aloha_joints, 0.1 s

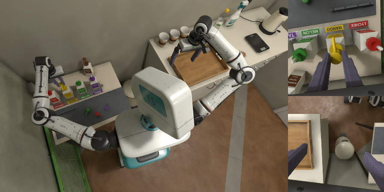R joints 156 49 -119 94 -48 111 -138, 359 -289 521, 0 0 -100, 0 100 0, 128. L joints 85 55 -77 64 83 -96 17, 542 460 226, 1 0 -100, -14 99 0, 25. Torso joints 401. Base. Camera -61 159 1231, 34 -22 -91, -29 -95 12
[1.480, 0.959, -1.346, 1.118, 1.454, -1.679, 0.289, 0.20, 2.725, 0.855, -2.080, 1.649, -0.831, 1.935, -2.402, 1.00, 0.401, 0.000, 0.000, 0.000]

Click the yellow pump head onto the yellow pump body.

[1.461, 0.957, -1.350, 1.110, 1.454, -1.663, 0.283, 0.12, 2.721, 0.848, -2.080, 1.641, -0.830, 1.935, -2.403, 1.00, 0.401, 0.000, 0.000, 0.000]
